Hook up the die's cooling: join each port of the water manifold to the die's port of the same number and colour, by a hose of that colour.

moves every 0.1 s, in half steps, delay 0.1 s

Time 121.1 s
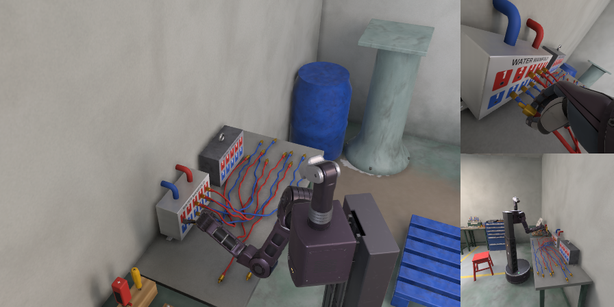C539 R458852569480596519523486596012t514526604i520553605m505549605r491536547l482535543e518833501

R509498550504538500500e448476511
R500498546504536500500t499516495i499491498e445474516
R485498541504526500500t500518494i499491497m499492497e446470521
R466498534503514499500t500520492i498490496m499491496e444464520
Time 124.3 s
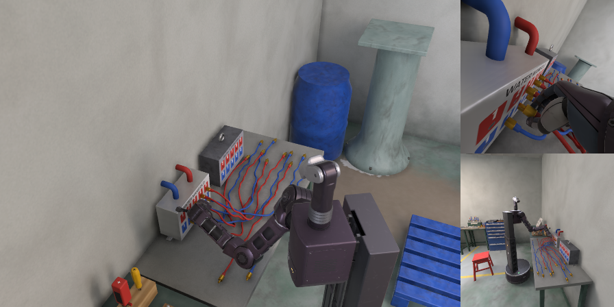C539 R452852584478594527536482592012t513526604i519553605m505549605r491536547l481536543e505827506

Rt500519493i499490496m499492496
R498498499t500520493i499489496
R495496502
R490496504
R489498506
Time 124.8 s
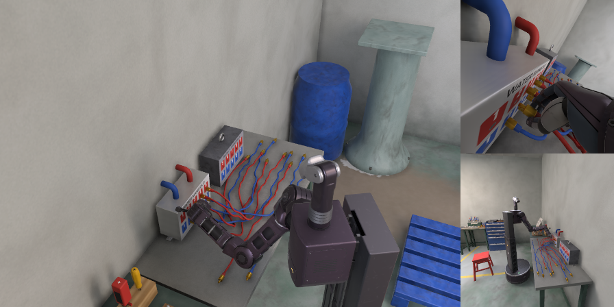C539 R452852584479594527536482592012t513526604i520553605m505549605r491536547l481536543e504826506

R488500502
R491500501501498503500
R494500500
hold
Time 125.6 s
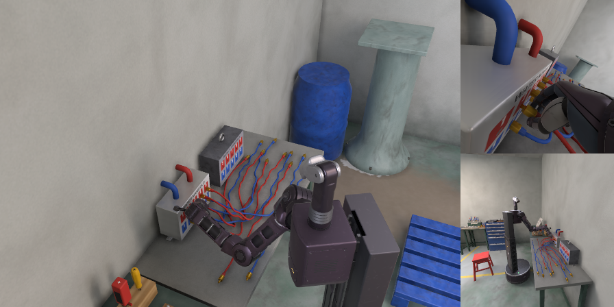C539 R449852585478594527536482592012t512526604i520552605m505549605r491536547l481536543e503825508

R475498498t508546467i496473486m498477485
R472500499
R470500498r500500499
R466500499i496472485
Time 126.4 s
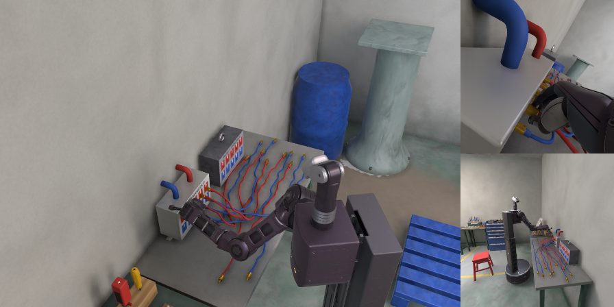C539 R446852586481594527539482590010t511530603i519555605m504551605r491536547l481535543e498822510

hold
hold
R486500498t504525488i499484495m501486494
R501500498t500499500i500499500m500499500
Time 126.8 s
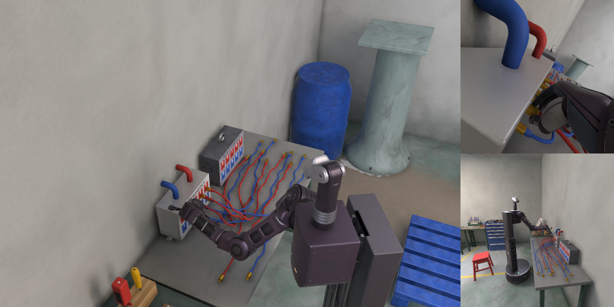C539 R446852586481594527539482590010t511530603i519555605m504552605r491536547l481535543e498821511

R503500499t500498500i500502500m500501500
Rt500496500i499504500m499503500
R501492494500498500500t500491500i500506499m500506499r500500501l500500501
R507482490t501492501i500506499m501505499r501497503l501498502
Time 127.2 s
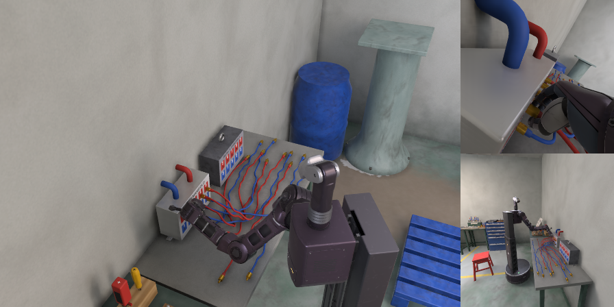C539 R446852586479594527537482591018t511527603i519559606m503556606r491536547l481535543e499823509

R516466483i501502500m501504499r500498505l501499504
R524458480t501498501i501497500m502501500r500499503e502502470
R520466484m501499500r500500502l500500502
R510484491i500497500r500500502l500500501
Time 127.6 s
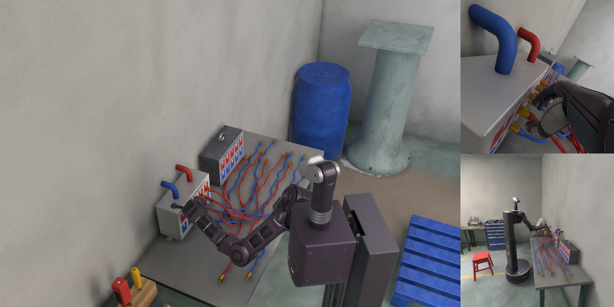C539 R449846583479594526537483591028t512519604i520561605m505560605r492534551l482533547e500824506

Rl500500501
Rr500500502l500500501
Rr500500502l500500501
R503494499l501500501
R503480499r500500502l501500501e500482500
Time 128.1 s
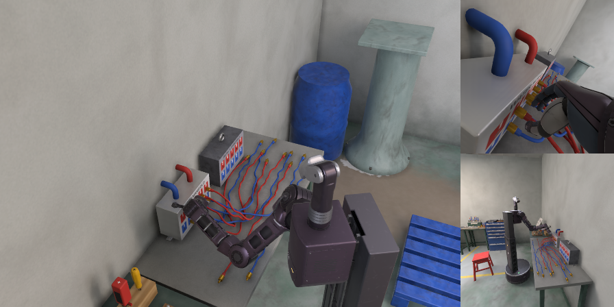C539 R450845583479594527537482591027t512519605i520559605m505559605r492534554l481533548e500824504

R501462498r500500501l500500501e500464500
R501448498l500500501e498450499
R502444496e497450501
R502446496e497452501
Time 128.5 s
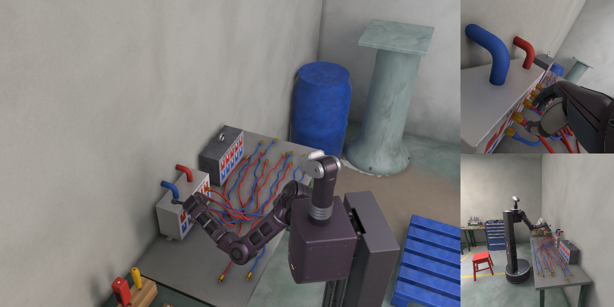C539 R450839583479594527537482591027t512519605i520559605m505559605r492534555l482533549e500818504

R501456498e501456503
R501472498e504462502
hold
hold
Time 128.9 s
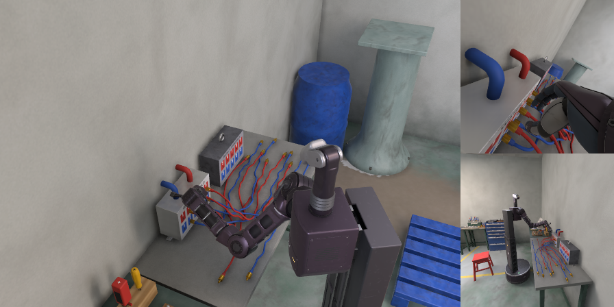C539 R450830583479594527537482591027t512519605i520559605m505559605r492534555l482533549e500809504

hold
hold
hold
R506496496500492500500t501497500i500503500m500503500e513510505
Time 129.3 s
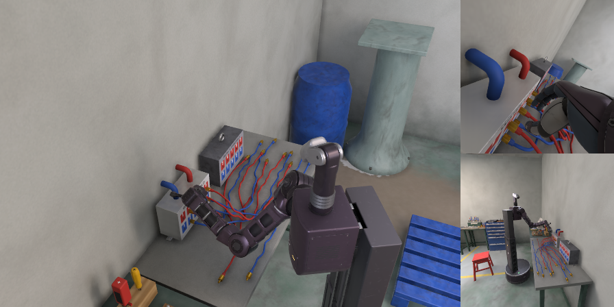C539 R450830583479594527537482591027t512519605i520559605m505559605r492534555l482533549e500809504

R509494493498480499500e527518507
R519496486498470499500e547530507
R529500478498464499500t500499500e566538508
R541508465496460498500e586546508
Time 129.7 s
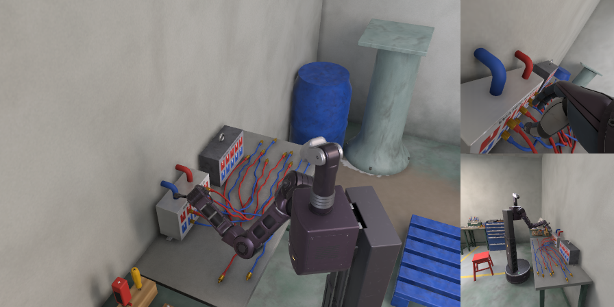C539 R452830581476595523524483596033t513517605i520562605m505562605r492534555l482533549e505812505

R549514456496460500500e602544510
R557520446496460500500e614540507
R564526440496460500500e630534511
R570532436496460498500e640524513
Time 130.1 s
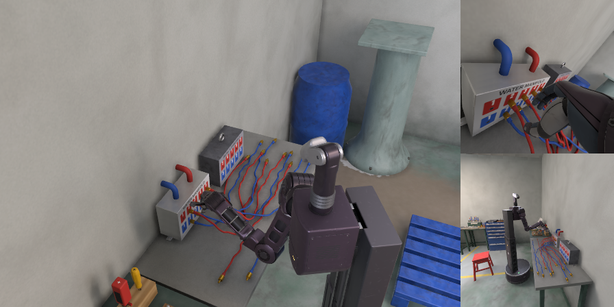C539 R461833572472595513497485599033t513516605i520562605m505562605r492534555l482533549e524820506

R574536433496460498500e651512523
R576542428496460498500e656498516
R577544426496460500500e658480527
R577546426496460500500e657462545
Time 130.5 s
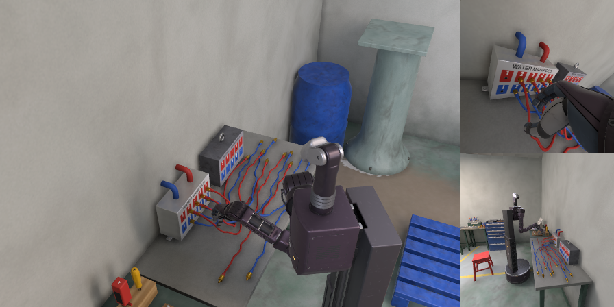C539 R477842557470595502467488594033t513516605i520562605m505562605r492534555l482533549e559822510

R576546428496460500500e651444564
R575548430496462498500e632430573
R573552429496462498500e612422580
R568552431496460498500e587426567
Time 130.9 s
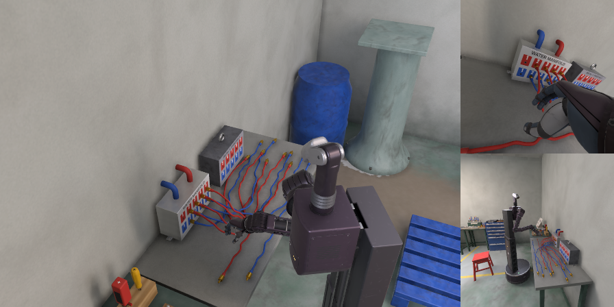C539 R490849544471596494447489584033t513516605i520562605m505562605r492534555l482533549e581813519

R563552433494458500500e566438543
R556550439494458500500e548450529
R549550445496460498500e532460527
R538546455496460498500
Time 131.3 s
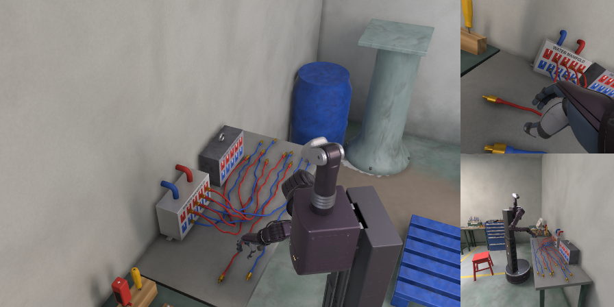C539 R503859531475595483426492566033t513516605i520562605m505562605r492534555l482533549e595801528

R528542464496462498500
R515536474496468498500
R508530482498478499500
R502518490500488500500
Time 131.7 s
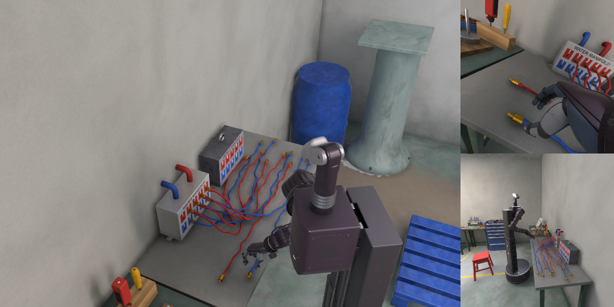C539 R508867525481595476412494547033t513516605i520562605m505562605r492534555l482533549e596796535

hold
hold
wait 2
R496500498
R496500500
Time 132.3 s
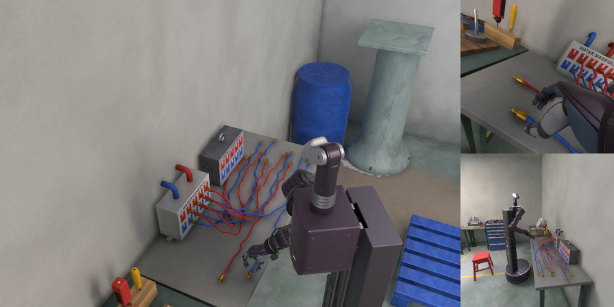C539 R509869524481595476411494544033t513516605i520562605m505562605r492534555l482533549e595796536

hold
R496500498
hold
hold
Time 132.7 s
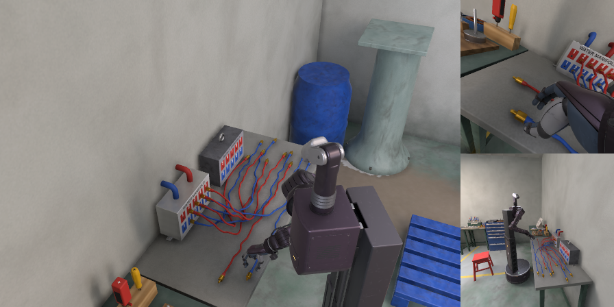C539 R508869524481595476411494544033t513516605i520562605m505562605r492534555l482533549e595797537

hold
R496514494
R493526491
R491534490
R491532490
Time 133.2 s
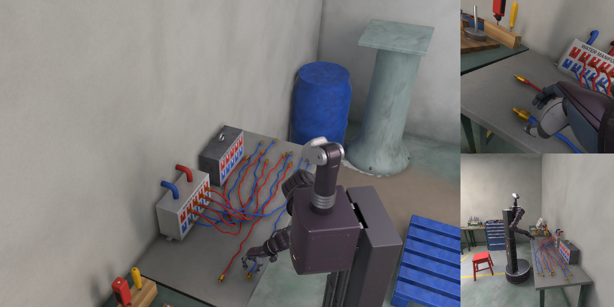C539 R508872523481595476411494544033t513516605i520562605m505562605r492534555l482533549e594798535

R493528491
R495520491
hold
hold
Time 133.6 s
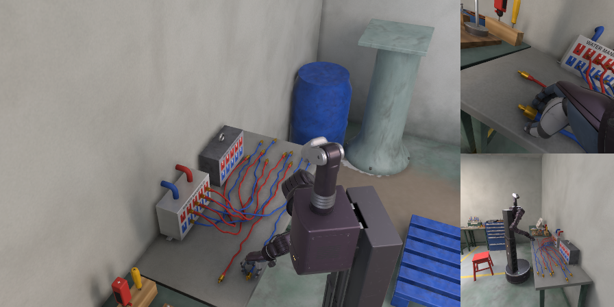C539 R506877522481595476411493544033t512516605i520562605m505562605r492534555l482533549e592802532

hold
Rt500505500i500495500m500496500
R498502499
Ri500495500m500496500
Rt500506500i500495500m500496500
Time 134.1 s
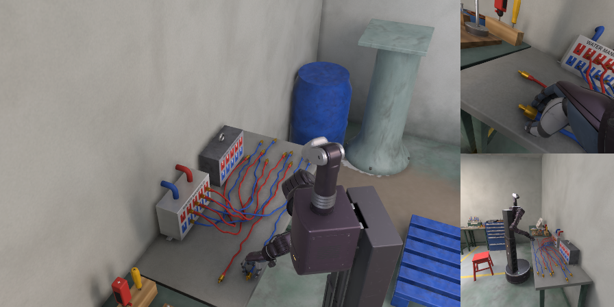C539 R507877522481595476411494544027t513518605i520558605m505559605r492534555l482533549e592802532

Ri500495500m500496500
Rt500507500i500495500m500496500
Rt500507499i500494500m500495500
Rt500508499i500494500m500496500
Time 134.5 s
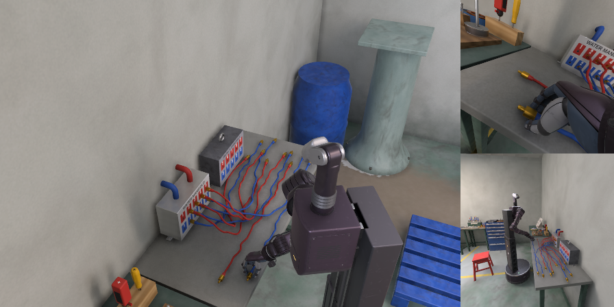C539 R507877522481595475411494544019t513521605i520552606m505554605r492534555l482533549e592802532

R498502499t499505499i500499499m500495500
Rt499502499m500495500
Ri500500499m500495500
Rt500506498i499496499m500499499
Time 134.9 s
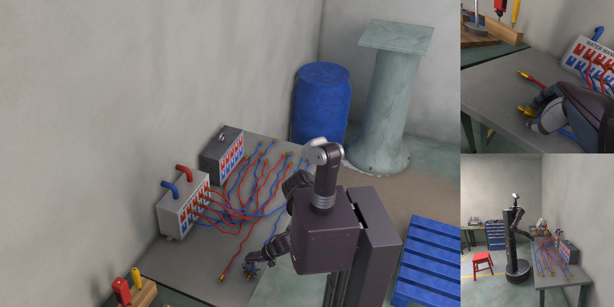C539 R506877522481595476411493544015t513523605i520551605m505550605r492534555l482533549e592802532

R501502498498500499500t501515496i499493498m500496497r500500498l500500499
Rt502522493i498489497m500492496l501500498
R501502498t502522492i498488496m499490495r500500497
Rt502515496i498491497m499493497l501500498
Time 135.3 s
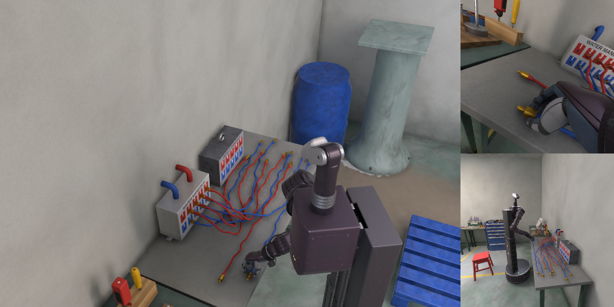C539 R506877522481595475411494544012t513525604i520551606m506550605r492534554l482533548e592802533

Rr500500498l500500498
Rt502516495i498490497m500492497r500500498l500500498
Rt502519494i498489496m500491496r500500498l500500498
Rt502521493i498488496r500500498
R494490493500502500500r500500498l500501498
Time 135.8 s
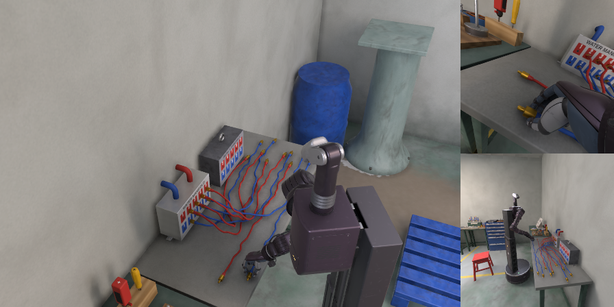C539 R507877522481595475411494544012t513525604i520551606m505549605r492534551l482533545e592802533

R488472488500504500500r500501498
R475458483498512499500t502517494i499489496m499492496
R461460484496526498500t502514496i499491497m499493497r500501499l500501499
R447466486493536497500t502516495e478534460
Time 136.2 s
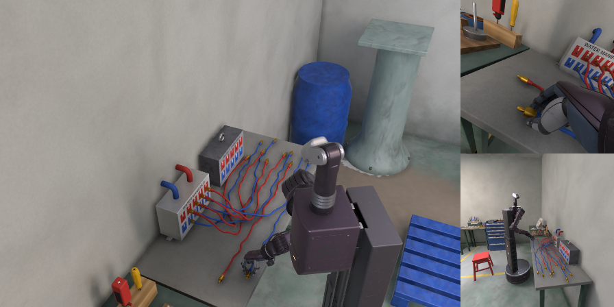C539 R505873521480595475412494547012t512525604i520551606m505549605r492534548l482534544e592802532

R437472489493540497500t503518494i498490496m500492496r500501499e460540472
R429478494493540497500t503520493i498489496m500491496e442542489
R423484498494540498500t503521492m500490495e430546492
R419488503494540498500m499490495r499501499e418544498
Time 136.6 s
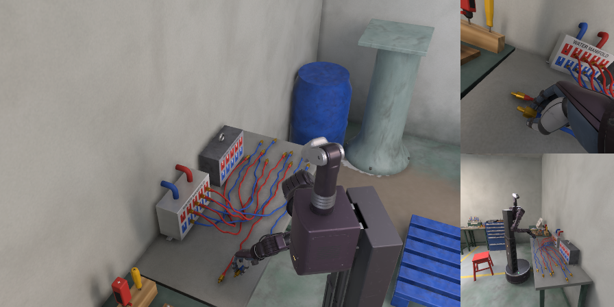C539 R493867519476594476427499568012t512525604i520550606m506550605r492535547l482535543e586809526

R417490506493538497500e412542498
R417492513493540497500t503514496i498491497m499493497e407538493
R418496515493540497500e404532492
R420498520494540498500t503517494i498490496m499492496e407526483
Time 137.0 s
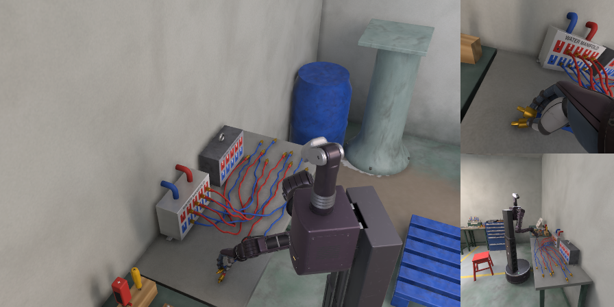C539 R477865521472593478448504585012t512525604i520550606m505550605r491536547l482535543e569817524

R423500528494538498500t503519494i498489496m499491496
R429502535493540497500t504521493m500490495
R437504541493540497500m500490495
R446504547494540498500
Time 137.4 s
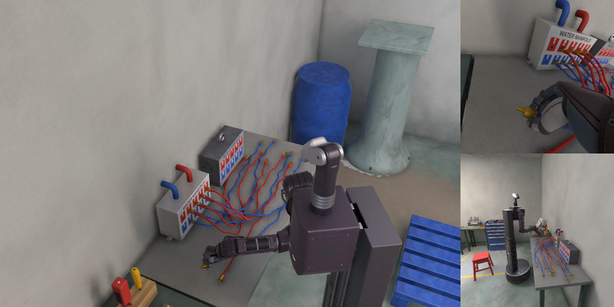C539 R462865526468593482472509596012t512525604i520550605m505550605r491536547l482535543e551822520

R455504555494540498500i498488496
R464506561494540498500
R472506566493540497500e440492507
R480504572494540498500e447488517
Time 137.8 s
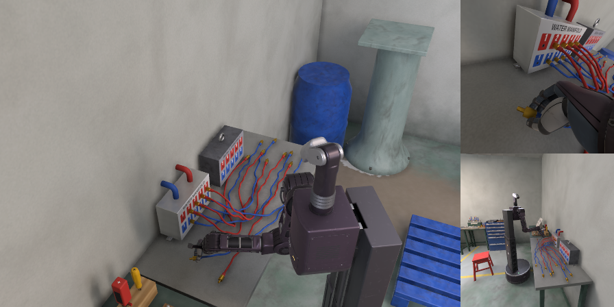C539 R453866537465593487499514599012t512525604i521550606m505550605r491536547l482535543e537822517

R489504578494540498500
R497504579494538498500
R504504582493538497500
R507502581493538497500e458486513
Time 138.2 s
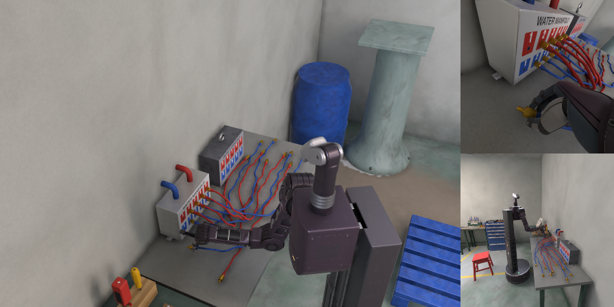C539 R450868552464593492525518595012t513525604i521550606m505549605r491536547l482535543e527820520

R510500580494538498500e454484511
R498500566496528498500e451480512
R482498553498516499500
R475498533
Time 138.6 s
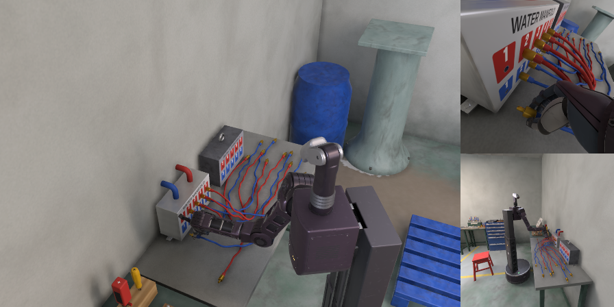C539 R450868568464593496548522585012t513525605i521550606m505549605r491536547l482535543e518816523

hold
Rt502520493i497489496m500491496
Rt501517495i498491497m500493497
R501498498
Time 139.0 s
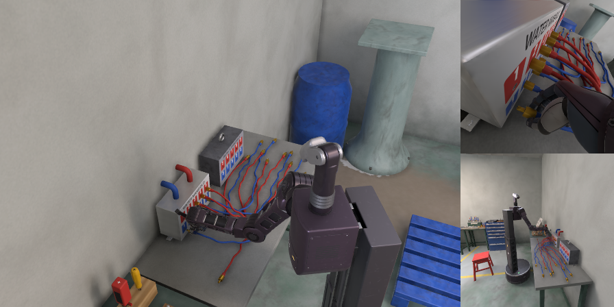C539 R447868572464593497550522584012t512525604i520550606m506549605r491536547l482535543e513813525

hold
Rm499492497
hold
hold
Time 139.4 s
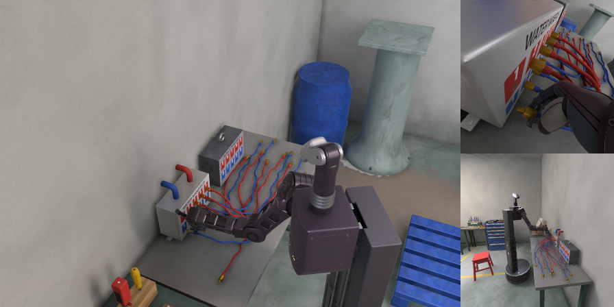C539 R447868572464593497550522584012t512525605i521550606m506550606r491536547l482535543e513813525

R503498497
hold
hold
hold
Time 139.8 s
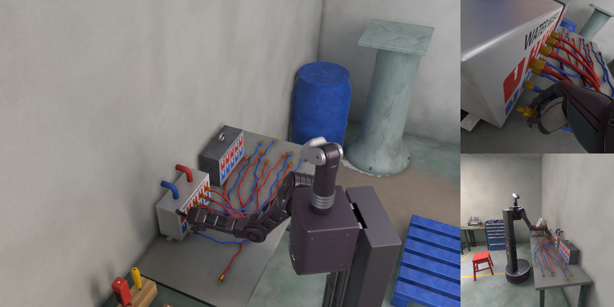C539 R447868572464593497550522584012t512525605i521550606m506550606r491536547l482535543e513814525

R496498505
R489498511
R485498511
R486498507500502500500
R488496502501508498500
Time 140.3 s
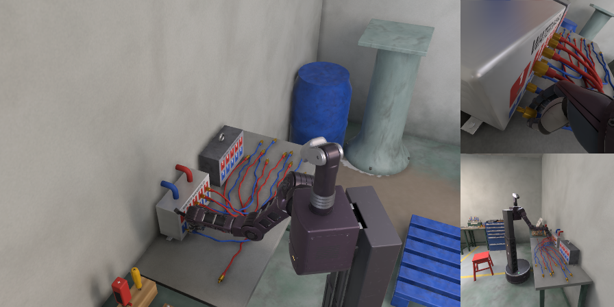C539 R445868574464593497550522584012t511525605i521550606m506550606r491536547l482535543e511812526

R490496498499512497500
R493496497498510499500
Rt504519494i497489497m499490496
Rt504521493i497488496m499489495
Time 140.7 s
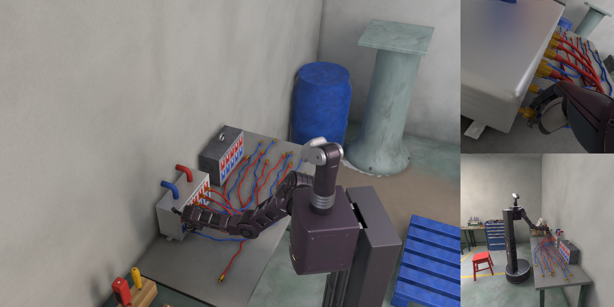C539 R444868574465594498555522581012t511525605i521550606m506550606r491536547l482535543e507810527

Rt504523491i497487495m499488494
hold
R494498498t507535483i496481491m499482490r500500501
R488498497t510547467i495473485m498475483
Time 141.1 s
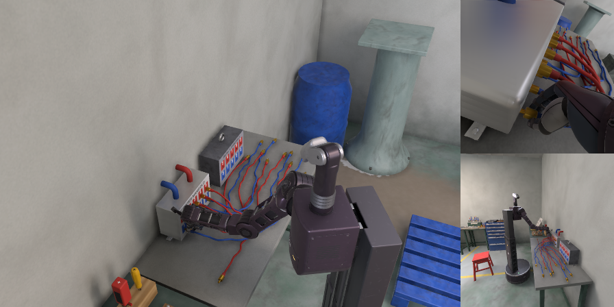C539 R444868574465594498555522581011t510526604i520549606m505550606r491536547l482535543e507810527

R479496498t511548465i493473484m498474482
R475494498m498473482
R471494496i493472483m498472481r500500499
R471496497i493470483
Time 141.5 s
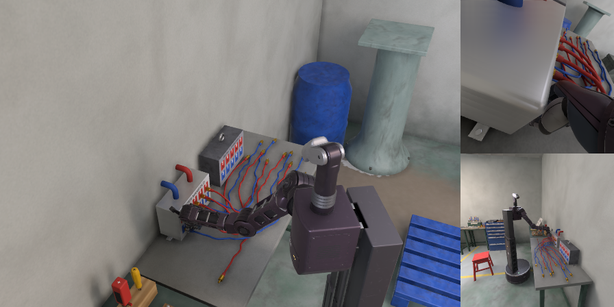C539 R442868575466594499556522580010t509528603i521550606m505551606r491536548l482535543e504808527

R467494497
R462494497501498503500i493471484m499472482
R460494498
R462492497
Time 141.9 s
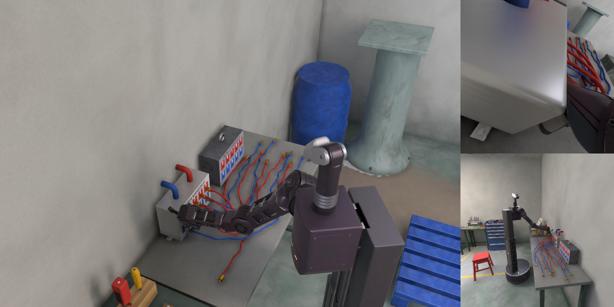C539 R441868575467594499557521580009t507530603i521552606m504553607r491536547l482535543e501805528

hold
hold
hold
R488496497t506526488i496483494m501483492
R503498499t499500500i500499500m500499500
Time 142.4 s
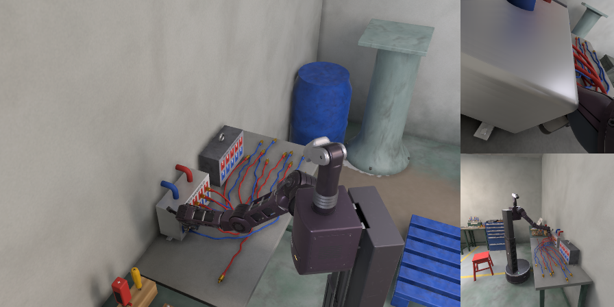C539 R440868575467595499557521580009t508531603i521553607m504553607r491536547l482535543e499804528

R505498498t500498500i500502500m499502500
R503496497t499497499i500504499m499504499
R514480488t501491500i499508499m500508499r500500501l500500501
R525462482501494503500t503487501i499510498m501511498r500497503l501498503e531530463
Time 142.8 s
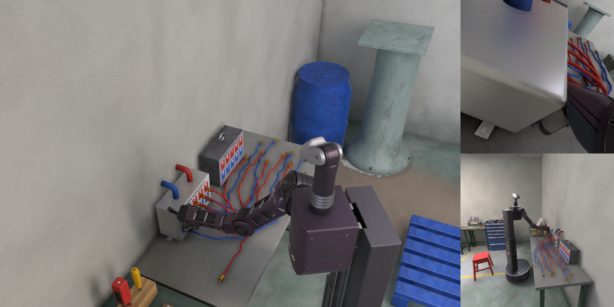C539 R440868574465594499555521580016t508528603i521557607m503556607r491536547l482535543e503807527

R535460474504482502500t503490501i499506498m502508498r500498505l500499503e543540451
R536470472506470502500t503495501i499501499m501501499r500499503l501498503e554540455
R536480467508464501500i500498500m501497500r500500502l500499504
R536484465508460501500r500500502
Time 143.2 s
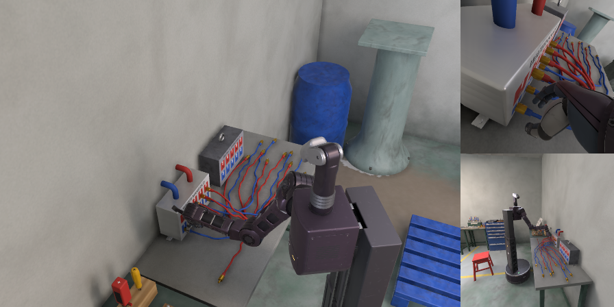C539 R446861570464593497546521586036t511517604i520564605m505566605r491534551l482533546e511814520

R536486461508460501500
R536488456507460503500r500500502l501500501
R537492453506460502500r500500502l501500501
R539494449506460502500
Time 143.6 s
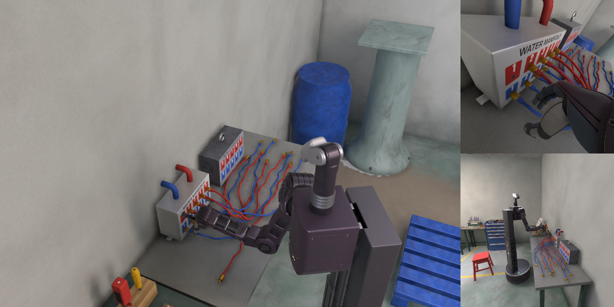C539 R453858563465593492522516596034t512516604i520563605m505563605r491534553l482533549e526820516

R539496449507460503500r500500501
R540498447507460503500
R540500445507460503500
R540502445506462502500e580498510
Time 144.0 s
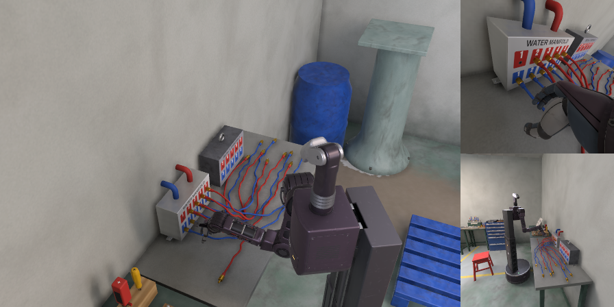C539 R460857554466593487494512599034t512516604i520563605m505563605r492533555l482533550e541823514

R539506445506462502500e582490532
R538508446507460503500e581482556
R535510448507460503500e572478561
R535510448506460502500e562478548
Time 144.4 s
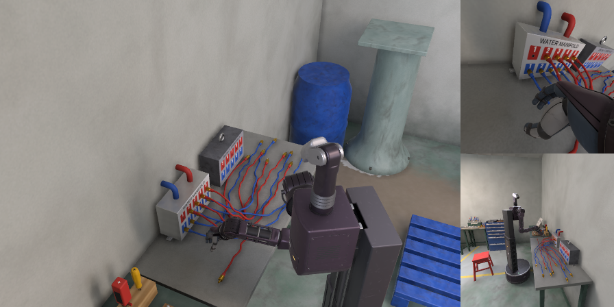C539 R468858543468593483469507595034t512516604i520563605m505563605r492533555l482533550e557821519

R533512449506460500500e553478533
R530514450506460500500
R527514453507460503500
R524516458506460502500
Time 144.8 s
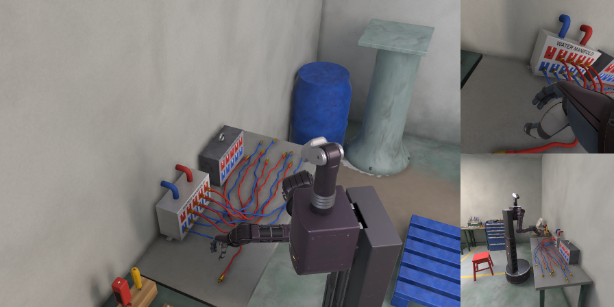C539 R475861533473594480444502583034t512516604i520563605m505563605r492533555l482533550e568817526

R520518463507460503500
R517520466507460503500
R512522471507460503500
R508522475506462502500
